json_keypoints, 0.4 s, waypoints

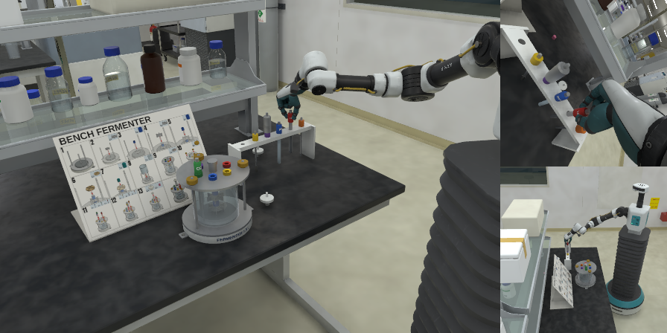R 421 -628 182, -14 -17 -97, 76 -65 1, 5, tips 15 32 124, 16 60 125, 7 43 68, -10 40 61, -21 39 55. Base. Camera 649 739 710, -5 -88 -46, -100 8 -4
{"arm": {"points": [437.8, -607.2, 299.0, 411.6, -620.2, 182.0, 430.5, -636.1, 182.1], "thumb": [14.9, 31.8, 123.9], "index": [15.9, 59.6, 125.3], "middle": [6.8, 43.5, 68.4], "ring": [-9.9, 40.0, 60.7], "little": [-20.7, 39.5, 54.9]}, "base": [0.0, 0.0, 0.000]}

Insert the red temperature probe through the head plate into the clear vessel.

{"arm": {"points": [438.4, -607.2, 379.1, 413.8, -621.5, 262.1, 429.1, -634.5, 262.1], "thumb": [18.3, 61.1, 111.3], "index": [21.1, 31.1, 111.4], "middle": [6.8, 43.5, 63.9], "ring": [-9.9, 40.5, 58.1], "little": [-21.2, 40.5, 52.1]}}
